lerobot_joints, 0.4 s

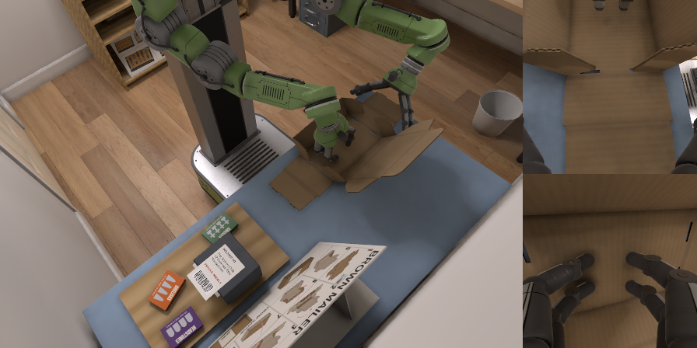R joints -16 -4 56 47 53 -113 -36, 519 0 24, 3 29 -96, -2 96 29, 33, tips 18 -24 145, 18 26 147, -18 26 146, -18 -26 147. L joints 17 5 54 27 83 -125 26, 527 172 23, -4 -66 -75, -100 6 0, 126, tips 19 101 127, 18 -103 129, -18 -102 129, -18 102 129. Torso joints 725. Base. Camera 903 -532 939, -44 29 -85, 67 74 -9
{"right_j1.pos": -16.0, "right_j2.pos": -4.1, "right_j3.pos": 56.3, "right_j4.pos": 47.3, "right_j5.pos": 53.0, "right_j6.pos": -113.4, "right_j7.pos": -35.7, "right_grip.pos": 26, "right_thumb_x.pos": 18.4, "right_thumb_y.pos": -23.8, "right_thumb_z.pos": 145.5, "right_index_x.pos": 18.4, "right_index_y.pos": 25.6, "right_index_z.pos": 146.7, "right_middle_x.pos": -18.4, "right_middle_y.pos": 25.9, "right_middle_z.pos": 146.4, "right_ring_x.pos": -18.4, "right_ring_y.pos": -26.0, "right_ring_z.pos": 146.6, "left_j1.pos": 17.1, "left_j2.pos": 5.0, "left_j3.pos": 53.7, "left_j4.pos": 27.4, "left_j5.pos": 83.0, "left_j6.pos": -124.7, "left_j7.pos": 25.5, "left_grip.pos": 100, "left_thumb_x.pos": 18.7, "left_thumb_y.pos": 101.4, "left_thumb_z.pos": 127.2, "left_index_x.pos": 18.4, "left_index_y.pos": -102.7, "left_index_z.pos": 128.6, "left_middle_x.pos": -18.4, "left_middle_y.pos": -101.8, "left_middle_z.pos": 128.9, "left_ring_x.pos": -18.4, "left_ring_y.pos": 101.8, "left_ring_z.pos": 129.0, "t1.pos": 725.1, "forward.pos": 0.0, "left.pos": 0.0, "turn_left.pos": 0.0}

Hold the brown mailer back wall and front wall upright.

{"right_j1.pos": -15.7, "right_j2.pos": -4.3, "right_j3.pos": 54.3, "right_j4.pos": 47.7, "right_j5.pos": 52.3, "right_j6.pos": -110.6, "right_j7.pos": -37.9, "right_grip.pos": 41, "right_thumb_x.pos": 17.3, "right_thumb_y.pos": -42.5, "right_thumb_z.pos": 149.4, "right_index_x.pos": 18.4, "right_index_y.pos": 26.5, "right_index_z.pos": 146.7, "right_middle_x.pos": -18.4, "right_middle_y.pos": 26.3, "right_middle_z.pos": 146.5, "right_ring_x.pos": -18.4, "right_ring_y.pos": -27.5, "right_ring_z.pos": 146.8, "left_j1.pos": 18.2, "left_j2.pos": 10.9, "left_j3.pos": 47.8, "left_j4.pos": 22.8, "left_j5.pos": 87.4, "left_j6.pos": -124.8, "left_j7.pos": 22.0, "left_grip.pos": 100, "left_thumb_x.pos": 18.7, "left_thumb_y.pos": 100.7, "left_thumb_z.pos": 127.4, "left_index_x.pos": 18.4, "left_index_y.pos": -102.7, "left_index_z.pos": 128.6, "left_middle_x.pos": -18.4, "left_middle_y.pos": -102.0, "left_middle_z.pos": 128.8, "left_ring_x.pos": -18.4, "left_ring_y.pos": 102.1, "left_ring_z.pos": 128.7, "t1.pos": 724.1, "forward.pos": 0.2, "left.pos": 0.0, "turn_left.pos": 0.0}
